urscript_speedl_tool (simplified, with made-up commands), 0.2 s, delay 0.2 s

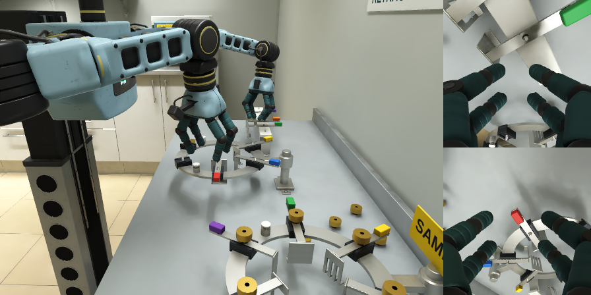R -29 254 602, 8 99 13, -84 0 54, 49, tips 19 -32 131, 19 33 131, -19 32 131, -19 -32 131. L 124 323 1053, -13 97 -20, 83 0 -55, 24, tips 18 20 131, 19 -20 131, -19 -20 131, -19 20 131. Base. Camera 452, 0 39 92, 100 0 0

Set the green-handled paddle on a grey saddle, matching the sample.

right: speedl(in_tool([0.000, 0.000, 0.000, 0.00, 0.00, 0.00]), a=5)
right: rq_move(143)
right: set_thumb([0.000, 0.000, 0.000])
right: set_index([0.000, 0.000, 0.000])
right: set_middle([0.000, 0.000, 0.000])
right: set_ring([0.000, 0.000, 0.000])
left: speedl(in_tool([0.023, 0.056, -0.015, -0.49, 0.01, -1.95]), a=5)
left: rq_move(202)
left: set_thumb([0.000, 0.000, 0.000])
left: set_index([0.000, 0.000, 0.000])
left: set_middle([0.000, 0.000, 0.000])
left: set_ring([0.000, 0.000, 0.000])
set_base([0.000, 0.000, 0.00])
